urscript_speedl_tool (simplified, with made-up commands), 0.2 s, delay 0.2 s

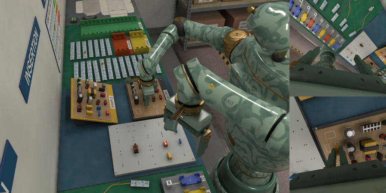R 3 890 931, 0 100 0, -20 0 98, 11. L 102 572 454, 0 100 0, -66 0 75, 110. Base. Camera 931, -1 68 74, 100 1 0

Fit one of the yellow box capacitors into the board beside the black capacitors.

right: speedl(in_tool([0.001, -0.001, 0.004, 0.00, 0.00, 0.00]), a=5)
right: rq_move(255)
left: speedl(in_tool([0.000, 0.000, 0.000, 0.00, 0.00, 0.00]), a=5)
left: rq_move(0)
set_base([0.000, 0.000, 0.00])
